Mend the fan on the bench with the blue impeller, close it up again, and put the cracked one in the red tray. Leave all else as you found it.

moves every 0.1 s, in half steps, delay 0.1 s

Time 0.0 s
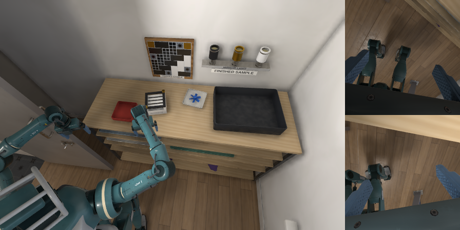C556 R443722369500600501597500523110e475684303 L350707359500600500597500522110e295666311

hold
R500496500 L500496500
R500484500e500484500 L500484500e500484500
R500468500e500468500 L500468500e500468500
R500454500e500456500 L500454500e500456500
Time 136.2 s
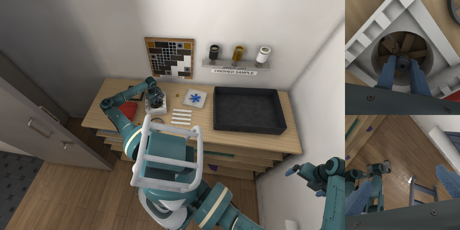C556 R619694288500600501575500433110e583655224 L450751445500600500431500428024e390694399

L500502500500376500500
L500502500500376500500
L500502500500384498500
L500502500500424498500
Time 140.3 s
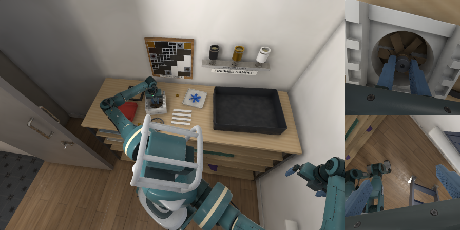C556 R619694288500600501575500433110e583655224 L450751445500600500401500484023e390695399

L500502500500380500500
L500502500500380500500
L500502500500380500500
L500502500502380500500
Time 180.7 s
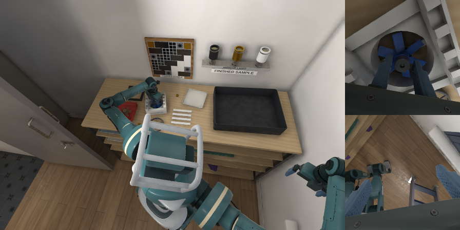C556 R619694288500600501575500433110e583654223 L450752445500600500583500444034e390693399

L500498500500378500500
L500500500500376500500
L500500500500376500500
L500500500500376500500
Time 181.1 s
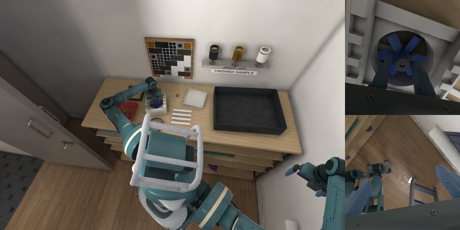C556 R619694288500600501575500433110e583654223 L450751445500600500596500527034e390693399

L500500500500376500500
L500500500500374500500
L500500500502374500500
L500500500502376500500
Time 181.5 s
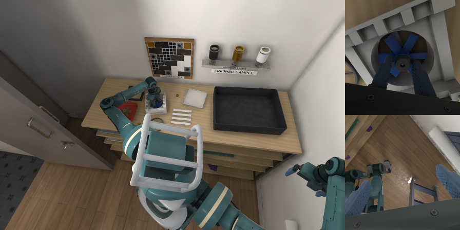C556 R619694288500600501575500433110e583654223 L450751445500600500540500592034e390694399

L500500500500376500500
L500500500500376498500
L500500500500376500500
L498500500500376500500
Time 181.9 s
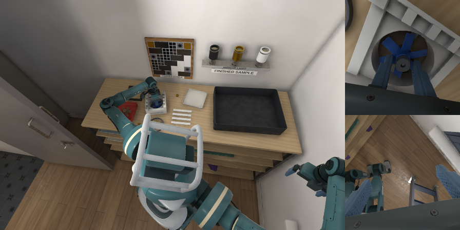C556 R619694288500600501575500433110e583654223 L450751445500600500454500589034e390694399

L500500500500376500500
L500500500502376500500
L500500500502376500500
L500500500500376500500
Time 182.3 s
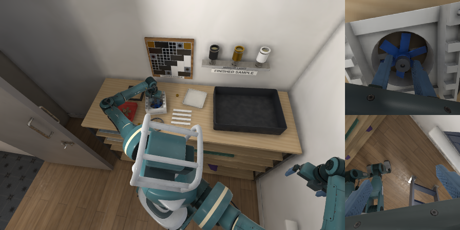C556 R619694288500600501575500433110e583654223 L450751445500600500402500521034e390694399

L500500500500376500500
L500500500500376500500
L500500500500376500500
L500500500500376500500
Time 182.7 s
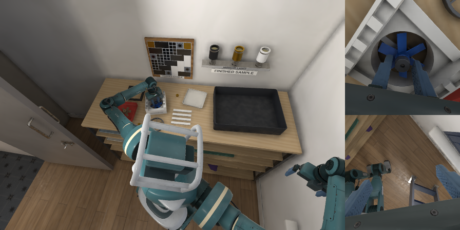C556 R619694288500600501575500433110e583654223 L450751445500600500422500437034e390694399

L500500500500376500500
L500500500502376500500
L500500500502376500500
L500500500500402500466
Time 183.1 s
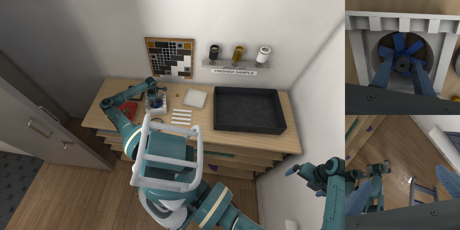C556 R619694288500600501575500433110e583654223 L450751445500600500499500400034e390694399

L500500500500450500500
L500500500500486500500
hold
hold
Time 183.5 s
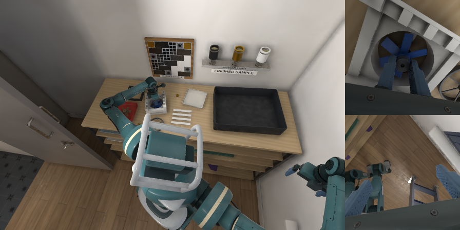C556 R619694288500600501575500433110e583654223 L450751446500600500532500405023e390694399

hold
L500502500500526500500
L500502500500574500500
L500504500500610500500
L500504500498622500500
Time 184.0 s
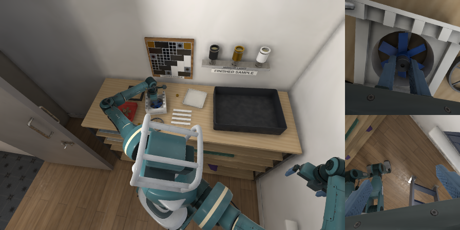C556 R619694288500600501575500433110e583654223 L450751446500600500499500400023e390694399

L500504500498624500500
L500504500500624500500
L500504500500624502500
L500504500500624502500
